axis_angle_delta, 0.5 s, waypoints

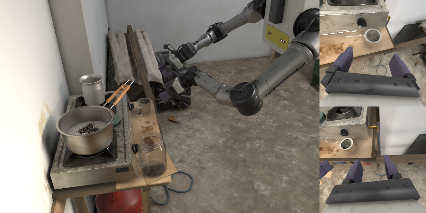R 579 -251 147, 83 12 -54, 15 -99 0, 56. L 600 -54 128, 77 -33 -54, -39 -92 0, 94. Base. Camera 781 1258 823, -10 -86 -51, -99 14 -5

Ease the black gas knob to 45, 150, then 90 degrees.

done
